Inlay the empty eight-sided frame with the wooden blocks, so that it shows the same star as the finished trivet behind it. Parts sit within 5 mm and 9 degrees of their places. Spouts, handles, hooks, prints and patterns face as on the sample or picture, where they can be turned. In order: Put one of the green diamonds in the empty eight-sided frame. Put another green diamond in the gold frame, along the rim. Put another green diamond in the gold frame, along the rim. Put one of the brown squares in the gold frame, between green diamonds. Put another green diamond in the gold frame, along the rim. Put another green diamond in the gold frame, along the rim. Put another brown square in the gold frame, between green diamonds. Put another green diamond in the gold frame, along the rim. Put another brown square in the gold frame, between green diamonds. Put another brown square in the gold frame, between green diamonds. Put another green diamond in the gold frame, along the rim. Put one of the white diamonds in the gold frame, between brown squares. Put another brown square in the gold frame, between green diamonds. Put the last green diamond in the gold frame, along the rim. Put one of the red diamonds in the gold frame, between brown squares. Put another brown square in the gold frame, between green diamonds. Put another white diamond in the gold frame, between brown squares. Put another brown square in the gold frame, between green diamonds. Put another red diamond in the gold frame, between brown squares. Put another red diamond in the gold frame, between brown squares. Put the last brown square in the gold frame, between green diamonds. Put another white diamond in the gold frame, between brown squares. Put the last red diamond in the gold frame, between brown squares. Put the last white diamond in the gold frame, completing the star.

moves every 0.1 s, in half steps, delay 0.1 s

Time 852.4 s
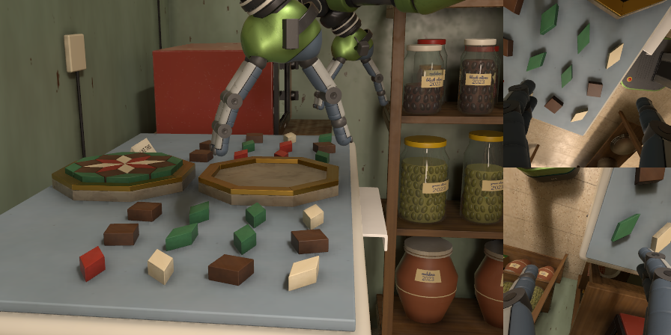C514 R550545577500600500402500478126t500425646i512574647m488574647e593481512 L504534422500600500598500522126t500575645i512426647m488426647e567453399

R502498499 L504498499
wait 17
R500500498500502500500t500501500i500499500m500499500 L503502497500498500500t500499500i500501500m500501500
R488508489500514500500t500509500i500491500m500491500 L503522497500492500500t500491500i500509500m500509500
R469516485501532502500t500512500i500488500m500488500 L503546497500480502500t500488500i500512500m500512500
R433520487507556512500t500511500i500489500m500489500 L509562496500464502500t500489500i500511500m500511500
R399518495513576524500t500510499i500490499m500490499 L513562497500448502500t500489500i500511500m500511500
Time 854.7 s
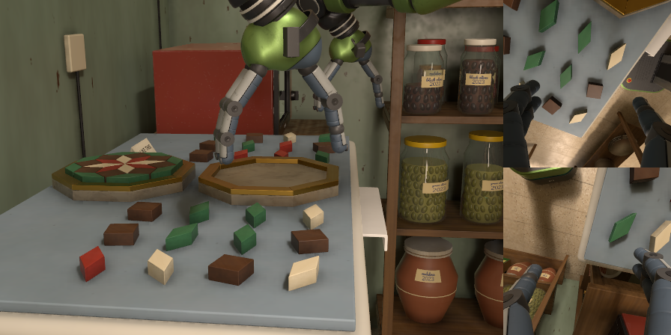C514 R548546576500600500401500485116t500433646i512566647m488566647e591481513 L504537422500600500597500526117t500568646i512434647m488434647e565451399

R379512492514594530500t500511500i500489500m500489500 L509548498502438500500t500489500i500511500m500511500
R381508483507608530500t500511500i500489500m500489500 L500530498502432500500t500489500i500511500m500511500
R395502465498618524500t500512500i500488500m500488500 L496514499502432500500t500489500i500511500m500511500
R411498449488624516500t500511497i500489496m500489496 L498504500502432500500t500489498i500511497m500511497
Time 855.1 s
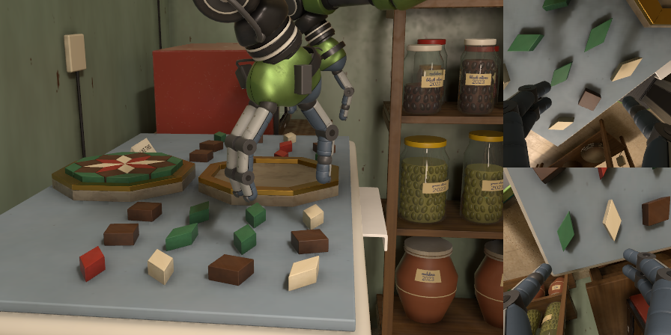C514 R529550575488599510407485533090t500446646i512553647m488553647e583477518 L504547421500600500583500556090t500555646i512447647m488447647e566452397

R432492429478622505500t500511493i500489492m500489492 L502500499502432500500t500489494i500511493m500511493
R450488416472618496500t500512487i500487486m500487486 L504498499500432502500t500488488i500512487m500512487
R465484414472610489500t500512486i500488487m500488487 L505498497500432502500t500488485i500512486m500512486
R473484420474604488500t500511490i500489491m500489491 L504498499500434502500t500489489i500511490m500511490
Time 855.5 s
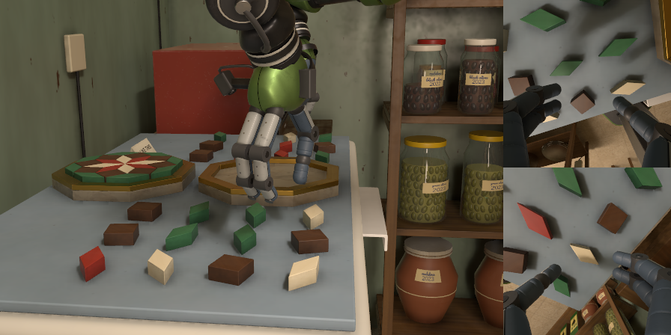C514 R516549565491599510452487587061t500460639i512538639m488538639e578474520 L503547421500600500555500584062t500540640i512462640m488462640e574461394

R475488439481592492500t500511495i500490496m500490496 L502498499502442500500t500489494i500511495m500511495
R475494457489576495500t500501499i500500499m500500499 L502498499502452500500t500496500i500502500m500502500
R481496477496550499500t500504498i500498499m500498499 L502498499502470500500t500497498i500502499m500502499
Rt500502500i500499500m500499500 Lt500497500i500503500m500503500
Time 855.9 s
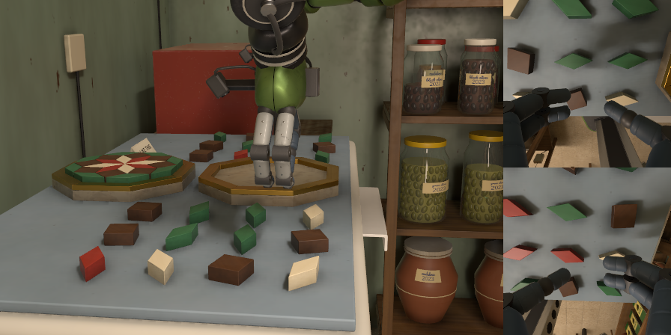C514 R511547554500600501505499600037t500472630i512526631m488526631e579475518 L503547421500600500522500598037t500528630i512474631m488474631e582468392

Rt500504499i500497500m500497500 Lt500497499i500502499m500502499
Rt500504499i500496499m500496499 Lt500496499i500503499m500503499
Rt500500501i500500501m500500501 Lt500497500i500503500m500503500
Rt500502500i500498500m500498500 Lt500499500i500501500m500501500
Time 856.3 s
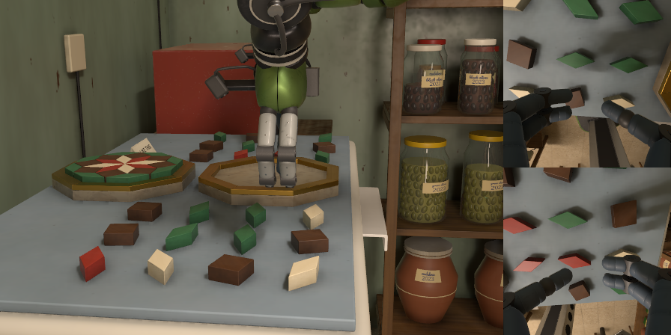C514 R510547553500600500516500599032t500475629i512524630m488524630e579476517 L503547422500600500516500599031t500524629i512476630m488476630e584469391

Rt500501501i500498501m500498501 Lt500499501i500502501m500502501
Rt500502499i500498499m500498499 Lt500498500i500501500m500501500
R504496499t500501500i500498500m500498500 L505498497t500500501i500500501m500500501
Ri500499500m500499500 Li500501500m500501500
R504496499 L505498497t500501500
hold
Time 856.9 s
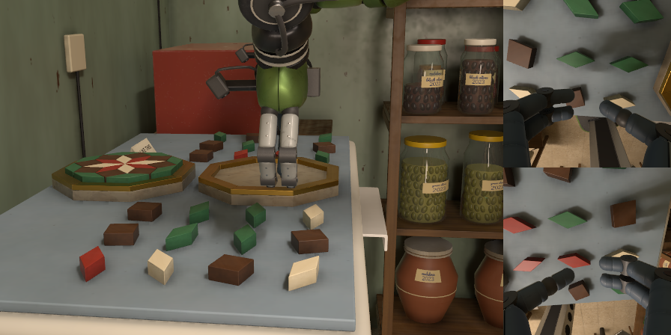C514 R510547553500600500516500599028t500477629i512522630m488522630e580476517 L504547421500600500516500599028t500523630i512478631m488478631e584469391

hold
R503498497 L505498497
R502498492 L506498491 B501499498
R501498486500498500500 L509498486500498500500 B502498495
R499498479 L511498478500496500500 B503497493
R496498472500496500500 L515498473500494500500 B504497491
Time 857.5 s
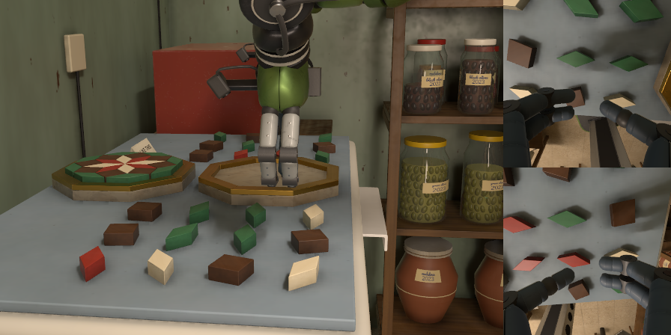C514 R510547553500600500516500599028t500477629i512522631m488522631e580476517 L504547421500600500516500599028t500523629i512478631m488478631e584470391

R494498466500494500500 L518498465500494500500 B505496489
R493498459500492500500 L524500458500494500500 B505495487
R492498453500492500500 L527498453500494500500 B506494485
R492498447500492502500 L531498448500492500500 B507493483
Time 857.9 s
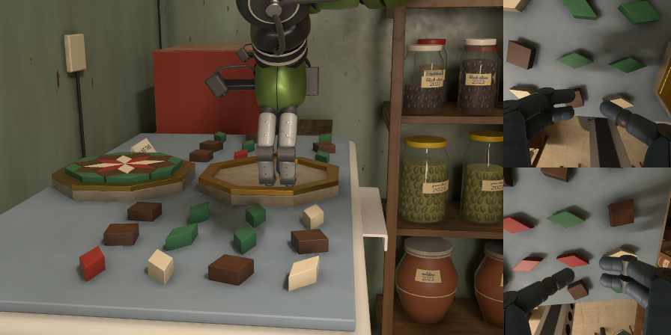C514 R510547553500600500516500599028t500477629i512522631m488522631e581477518 L503547422500600500516500599028t500523629i512478631m488478631e584472392

R491498442500492502500 L532498442500490502500 B508492481
R490498438500490500500 L533500436500490500500 B508492480
R488498436500490500500 L536500432498490500500 B508492479
R487498431500488500500 L539498429498488500500 B509491478
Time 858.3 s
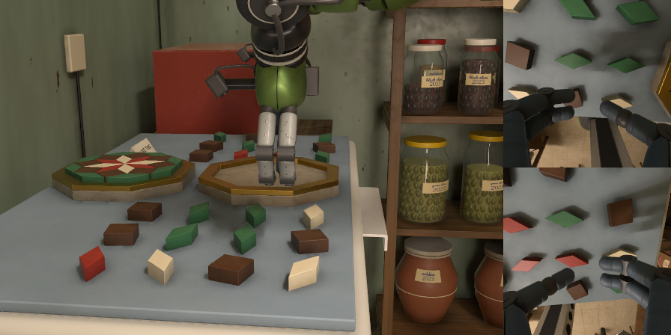C514 R510547554500600500517500599028t500477629i512522631m488522631e582478520 L503547422499600500517500599028t500523629i512478631m488478631e585477394

R487498425500488500500 L542498426500488500500 B510490477
R487498425500488500500 L542498424500488500500 B510490476
R485498425500488500500 L540500423500488500500 B510490476
R487498425498488501500 L542500424500488500500 B510490476
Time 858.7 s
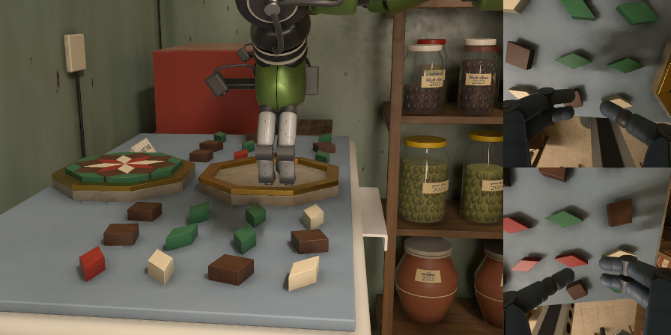C514 R510547554500600501517499599028t500477629i512522631m488522631e583480522 L503547423500600500517500599028t500523629i512478631m488478631e586480396

R487498423498488501500 L543500422500488500500 B510491476
R487498423500488502500 L545500422500488500500 B509491475
R487498423500488500500 L542498424498488500500 B509491476
R487498425500488500500 L542498426498488500500 B509490477
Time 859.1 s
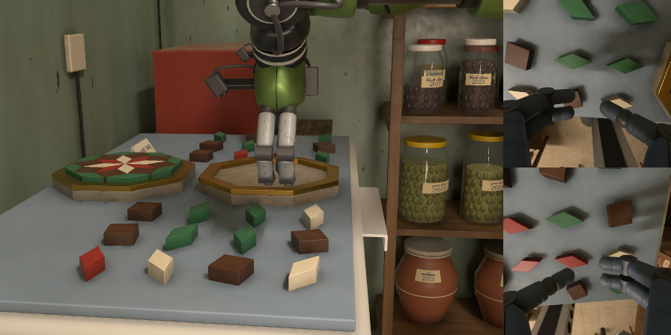C514 R510547554500600500517500599028t500477629i512522631m488522631e586481524 L503547423500600501517499599028t500523629i512478631m488478631e587483399

R487498431500488500500 L539498429498488500500 B509491478
R487500433500490500500 L536500432500490500500 B509492479
R490498438500490500500 L533500436500490500500 B508492480
R489498440500490500500 L532500440500490500500 B508492482
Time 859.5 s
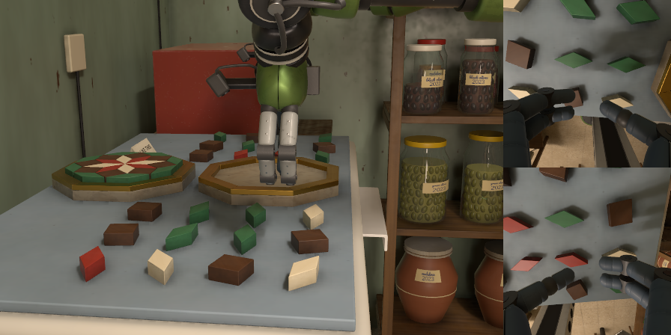C514 R510547554500600501516499599028t500477629i512522631m488522631e587482527 L504547422500600500516500599028t500523629i512478631m488478631e587484404

R490498446 L531500446500492500500 B507493484
R492498453498492501500 L528498451500492500500 B506495486
R493498459 L523498456 B505495487
R496498464500494500500 L519498463498494500500 B504496489
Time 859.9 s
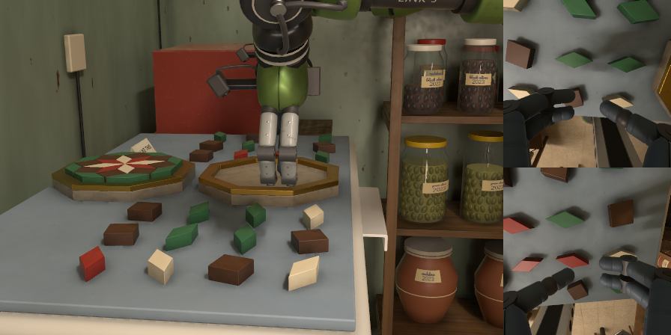C514 R510547553500600501516499599028t500477629i512522631m488522631e589482529 L504547422500600501516500599028t500523629i512478631m488478631e588485407

R497498470500496500500 L517500471 B503497491
R497500477500496500500 L513500478498496500500 B503498494
L510500484500498500500 B502498496
R500498492
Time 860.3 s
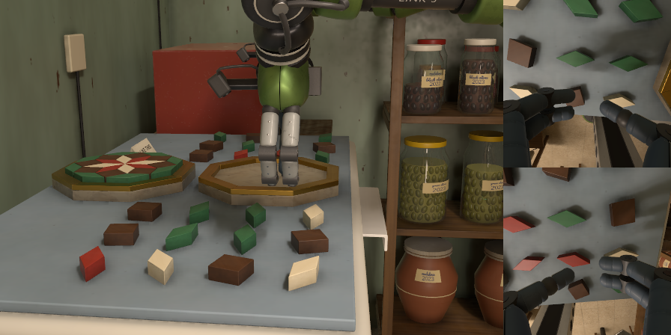C514 R510547553500600500516500599028t500477629i512522631m488522631e589483530 L504547421500600500516500599028t500523629i512478631m488478631e588485410

hold
hold
hold
hold
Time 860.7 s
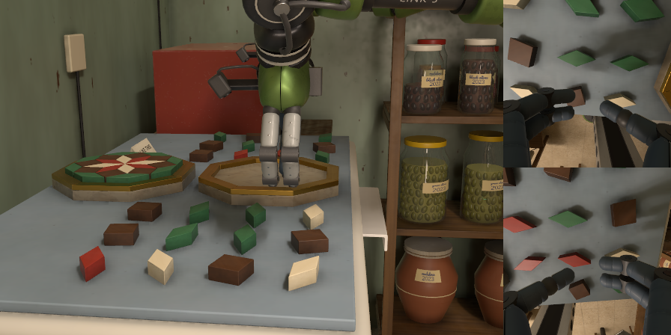C514 R510547553500600500516500599028t500477629i512522631m488522631e589483530 L504547421500600500516500599028t500523629i512478631m488478631e588485410

hold
R492508508500512500500t500503500i500498500m500498500
R480518516500526500500t500502499
R465524527500538500500t500502500i500498500m500498500
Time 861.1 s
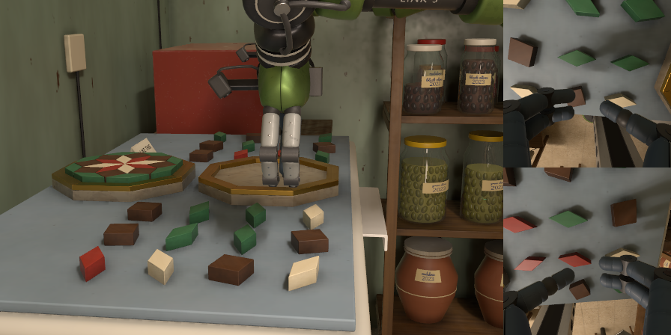C514 R510547553500600500517500599028t500477629i512522631m488522631e589483530 L504547421500600500516500599028t500523629i512478631m488478631e588485410

R453524536500544500500t500501500
R443516542500548502500t500499501
R440508546500548502500t500500501
R438502545500548502500
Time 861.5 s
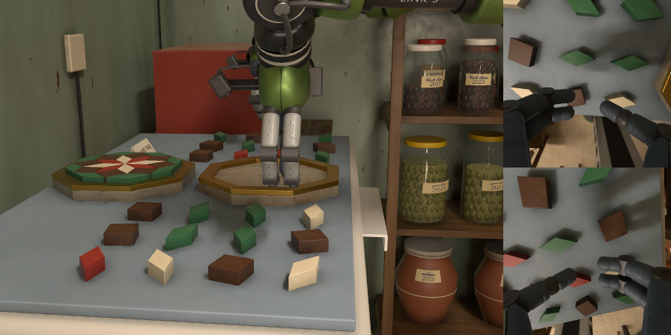C514 R502551558500600500540500592024t500479629i512520630m488520630e584481534 L504547421500600500516500599028t500523629i512478631m488478631e588485410

R438498545502548500500
R440498546502548500500
R440498546502548500500
R443504544500548502500
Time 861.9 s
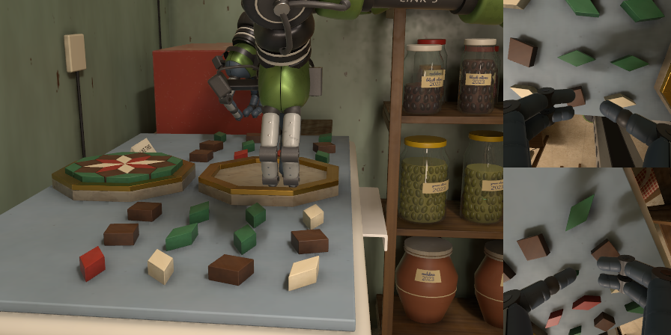C514 R492552566501600500564500577024t500479630i512520630m488520630e577477538 L504547421500600500516500599028t500523629i512478631m488478631e588485410

R445510543500548502500
R453518534501544502500
R465520527502536500500
R480516514502524500500
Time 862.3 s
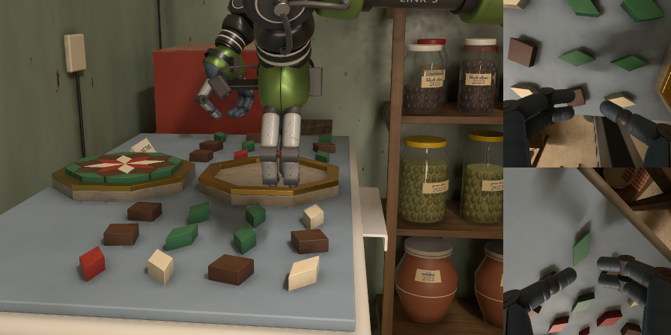C514 R482554573500600499583500556024t500479630i512520630m488520630e569473543 L504547421500600500516500599028t500523629i512478631m488478631e588485410

hold
hold
hold
hold
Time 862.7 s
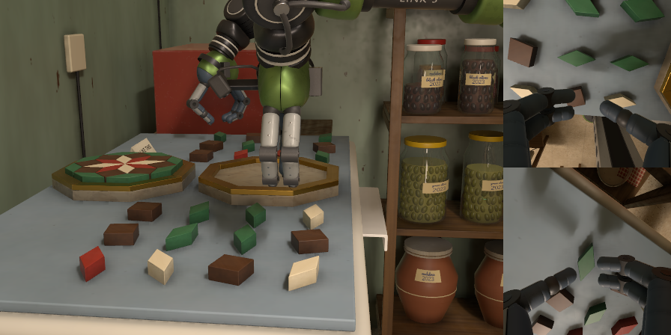C514 R479556575500600500588500547024t500479630i512520630m488520630e566471544 L504547421500600500516500599028t500523629i512478631m488478631e588485410

R502506499500498500500
R502516500500496502500
R502524500
R502526499
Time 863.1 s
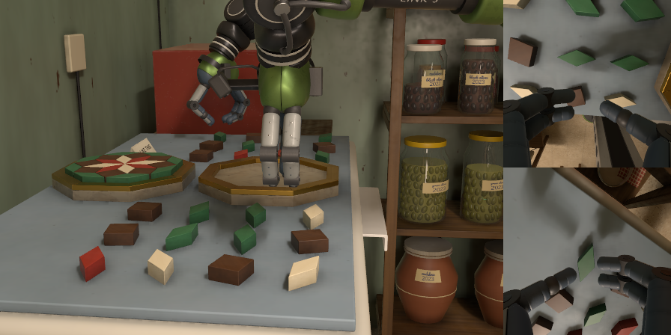C514 R479557575500600500588500548024t500479630i512520630m488520630e566471544 L504547421500600500516500599028t500523629i512478631m488478631e588485410

R502524499
R502518499
hold
hold
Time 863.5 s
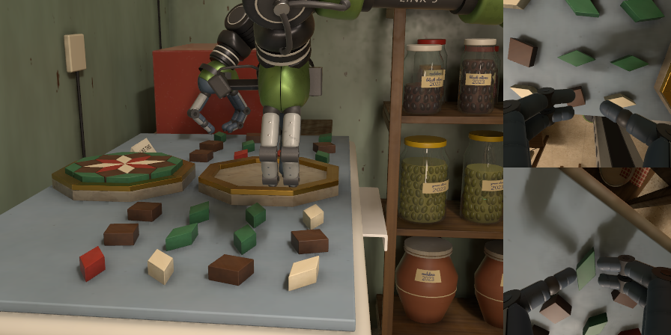C514 R479561575499600500587501549024t500479630i512520630m488520630e564469546 L504547421500600500516500599028t500523629i512478631m488478631e588485410

hold
hold
Rt500505500i500495500m500495500 L496508499500492500500t500499500i500501500m500501500
L488516497500486500500t500497498i500502499m500502499
Rt500505500i500495500m500495500 L476524497500478500500t500499500i500501500m500501500
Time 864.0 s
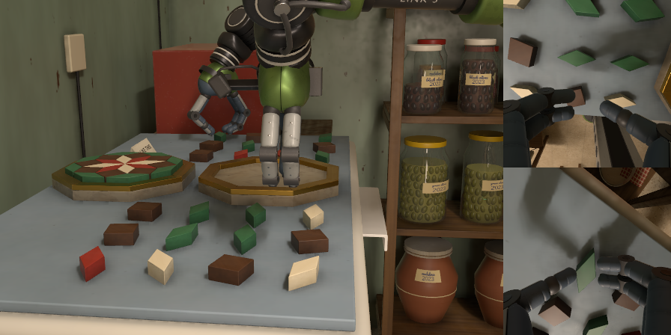C514 R479562575499600500587501548022t500480630i512519631m488519631e563469546 L504547421500600500515500599028t500523629i512478631m488478631e588485410

Rt500501500i500499500m500495500 L468524497500474500500t500497499i500502499m500502499
Rt500502498i500499499m500499499 L464516498500472500500t500499501i500501500m500501500
Rt500504497i500498498m500498498 L462508497500472500500t500499500i500501500m500501500
R500498498t500505497i500497498m500497498 L460500497501472502500t500501501i500499501m500499501
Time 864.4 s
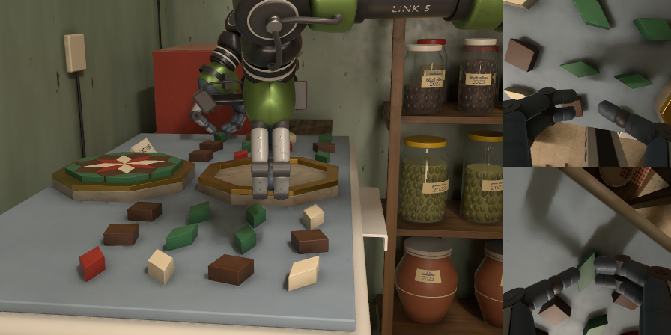C514 R479562575499600500587501548015t500484629i512516631m488515631e563469546 L499551421500600500501500600023t500521629i512480630m488480630e584485410

R500490498i500496498m500496498 L460500497501472502500t500500501i500500501m500500501
R503472495500494500500 L460498497500472502500
R508452485500488500500 L460498497500472500500i500501500m500501500
R517436463500480500500 L460498497500472500500
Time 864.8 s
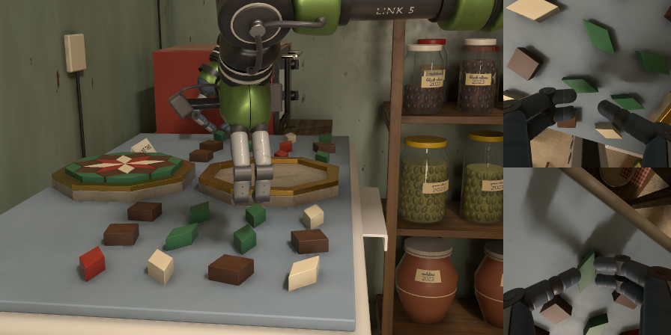C514 R479561575500600500587501549015t500484629i512516630m488516630e564469545 L492552420500600500485500599024t500521630i512480631m488480631e580485410

R529434439502472500500 L460498497500472500500
R542452409500466498500 L460498495500472502500
R550474388500462498500 L462498495500472502500
R554492375500460498500 L462498495500472502500
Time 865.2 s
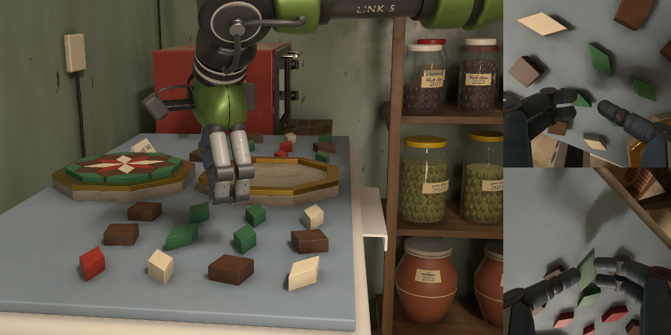C514 R483551567499600500579500561015t500484629i512516630m488516630e572476539 L485552420500600500469500595023t500521630i512480631m488480631e576484409

R556498371500462500500 L460500497500472500500
R556500371498462500500 L462508497500472500500
R556500371498462500500 L464514498500472500500
R556500373498462500500 L469524499500476502500
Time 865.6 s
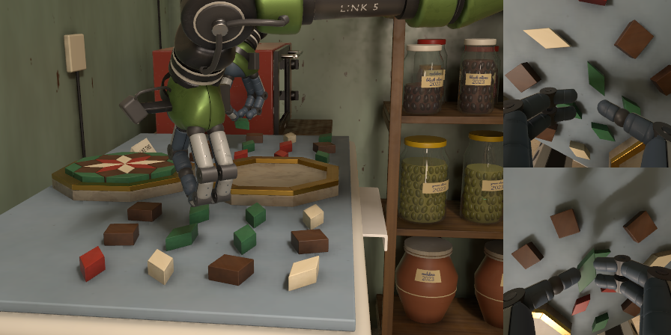C514 R492550546500600501563500577015t500484629i512516630m488516630e584481529 L478552419500600500453500588023t500521630i512480631m488480631e571483409

R556500373500462500500 L478528499500480502500
R556500371498462500500 L488522499500486502500
R556500371499462498500
R553504377499462498500 L500502500
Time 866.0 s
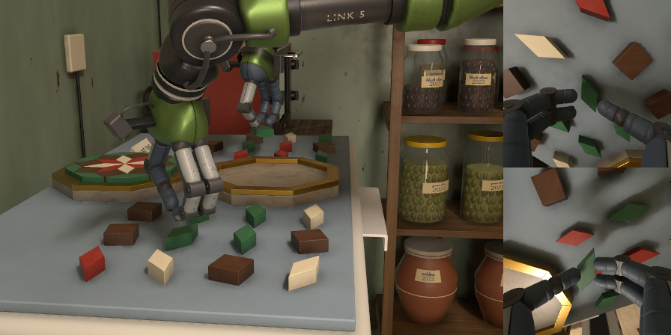C514 R501550524500600501545499590015t500484629i512516630m488516630e593484523 L473556419500600500443500582023t500521630i512480631m488480631e568482409

R551508385498462500500
R543514403498466500500
R534516426498472500500
R521512455500482500500
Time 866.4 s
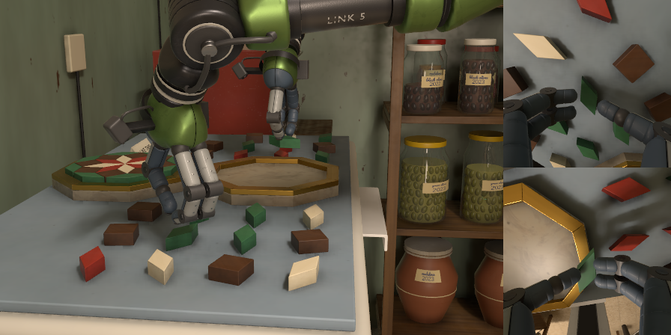C514 R509551504500600501524499597015t500484629i512516630m488516630e599485520 L473557419500600500441500581023t500521630i512480631m488480631e568482409

hold
hold
hold
R502500500498500500500
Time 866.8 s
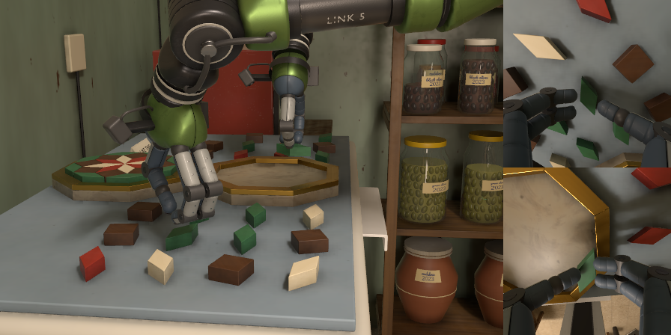C514 R512553498500600501516499599015t500484629i512516630m488516630e600485519 L473557419500600500442500581023t500521630i512480631m488480631e568482409

hold
hold
R502498500
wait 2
R501500502 L501498502
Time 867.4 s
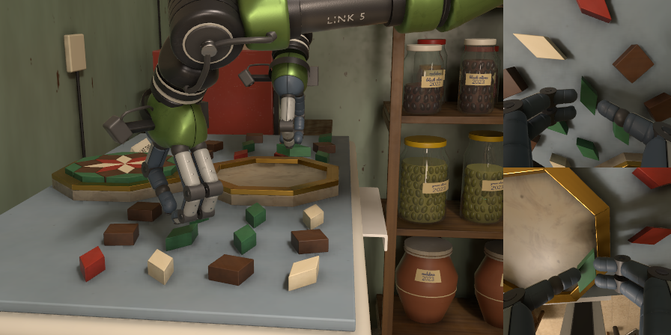C514 R512553498500600500516500599015t500484629i512516630m488516630e600485519 L473557419500600500442500581023t500521630i512480631m488480631e568482409

hold
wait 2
L501504502
L501508502
R501502502 L501514502502498500500
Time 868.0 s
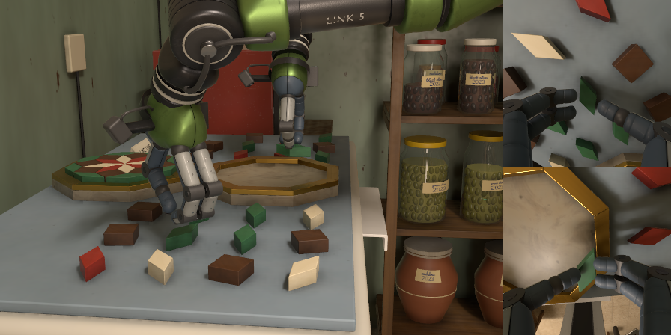C514 R511553499500600500516500599015t500484629i512516630m488516630e600485519 L473557420500600500441500581023t500521630i512480631m488480631e568482409

R501508502 L502516500
R502514500 L502518500
R502518500 L502516500500500500500
R503518503501500502500 L502512500
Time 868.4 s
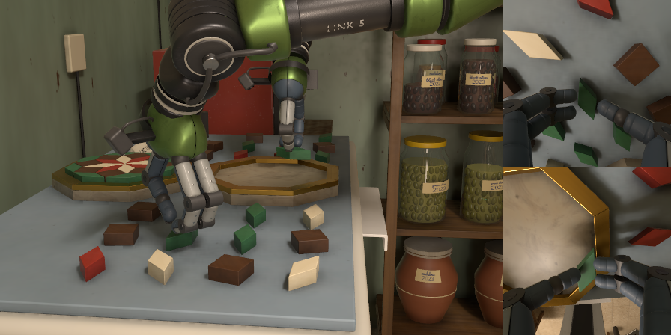C514 R511555499500600500516500599015t500484629i512516630m488516630e600485519 L473560420500600501441499581023t500521630i512480631m488480631e567482409

R504516507 L502508500
R507512506
hold
L502500500
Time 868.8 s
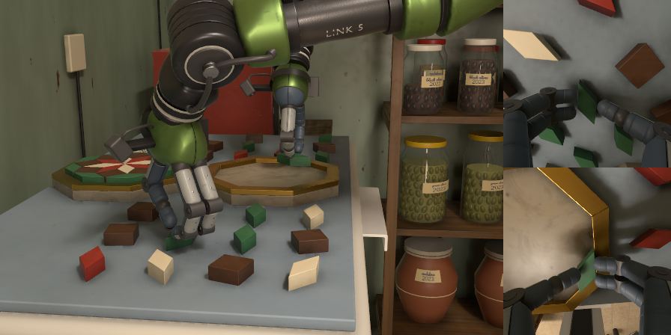C514 R512558499500600501516499599015t500484629i512516630m488516630e600485519 L473562420500600501441500581023t500521630i512480631m488480631e566482409

hold
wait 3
R501496502t500504499i500497499m500497499 Lt500495500i500504500m500504500
Rt500501500i500499500m500499500 Lt500494500i500505500m500505500
R501492502t500499500i500501500m500501500 Li500505500m500505500
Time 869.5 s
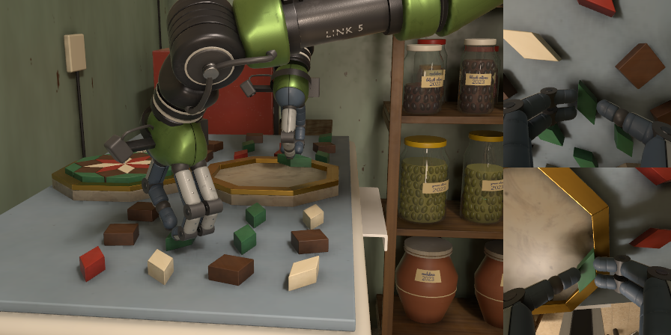C514 R512558500500600501516499599015t500484629i512515630m488516630e600485519 L473562420500600501441500581019t500519630i512482631m488482631e566482409

R502488500t500498500i500503500m500503500 Lt500499500i500500499m500502500
R503480503498506500500t500497500m500504500 Lt500498499i500501499m500502499
R507472506498514500500t500497500i500503500 Lt500496497i500503498m500503498
R511470515500524500500 L502498500
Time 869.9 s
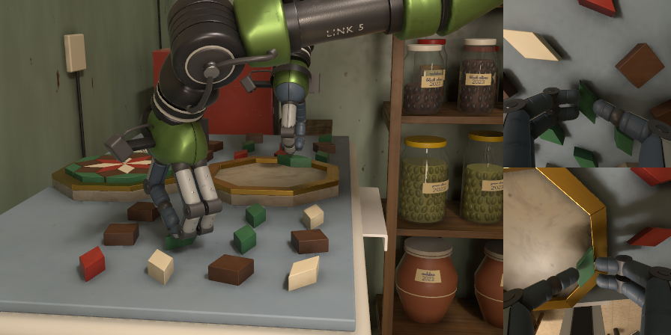C514 R512555500500600500518500598020t500482629i512518630m488518631e600485519 L473562420500600501441499581015t500516630i512484630m488484631e566482409

R517474522500530500500t500498500 L502490500t500495497i500505498m500505497
R522484530500534500500 L505470503500506500500
R527492535500536500500 L510450510500512500500m500505498
R527496535500536500500 L522436528500524500500
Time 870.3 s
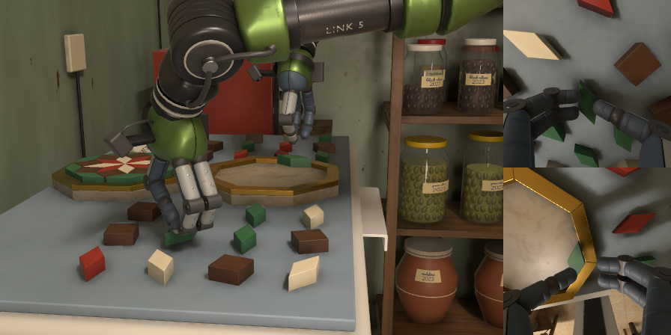C514 R515552504500600500534500594023t500479629i512519630m488519631e606485520 L473559420500600501442500582014t500516629i512484630m488484631e567482409

R527498535500536500500 L538436548500534500500
R527500535500536500500 L556454570500542500500
R526500537500536500500 L568476588500544500500
R528500537500536500500 L576492598500544500500
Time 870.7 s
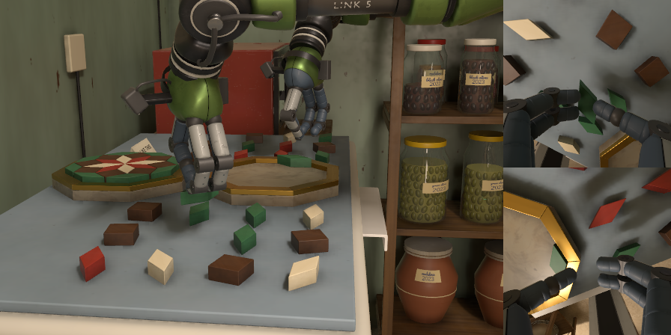C514 R519552509500600500553500584023t500479629i512519630m488519631e613485519 L479550428500600500459500591014t500516629i512484630m488484631e572483411

R526498537500536500500 L577498600500544500500
R527498535500538500500 L579500600500544500500
R527500535500538500500 L578500598500544498500
R527508535500536500500 L574504595500544498500
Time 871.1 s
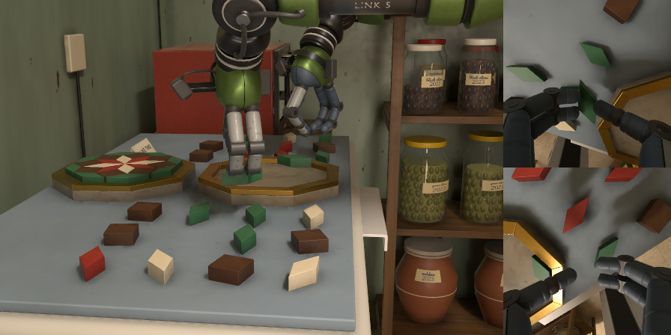C514 R523551516500600499570500571023t500479629i512519630m488519631e620485519 L492550445499600500484500599014t500516629i512484630m488484631e579484413

R525516533500534500500 L571508590500544498500
R520526527502532500500 L561514576500540500500
R516528520502528500500 L546514558502534500500
R511522513502518500500 L529512533502522500500
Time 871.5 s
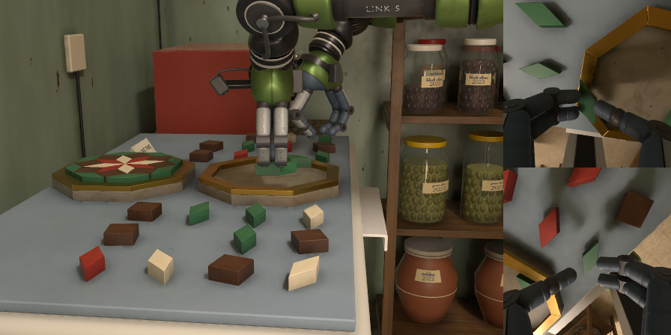C514 R527554521500600499583500555023t500479629i512519630m488519631e625484517 L503551460500600499509501600014t500516629i512484630m488484631e583485414

R505512505 L515506516
hold
L502500500500500498500
hold
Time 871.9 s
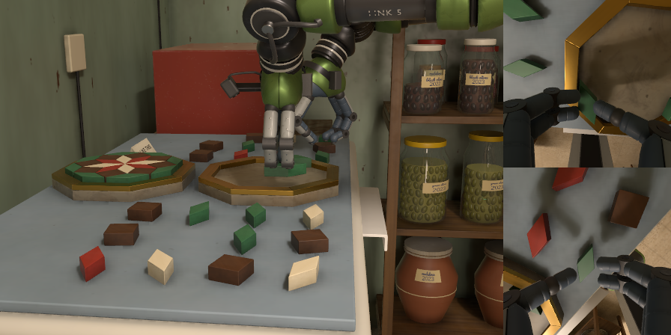C514 R528557522500600500586500550023t500479629i512519630m488519631e626484517 L506553463500600500516500599014t500516629i512484630m488484631e583485414

hold
R502504499
R502510499 L502500500502498500500
R502516499 L502506500
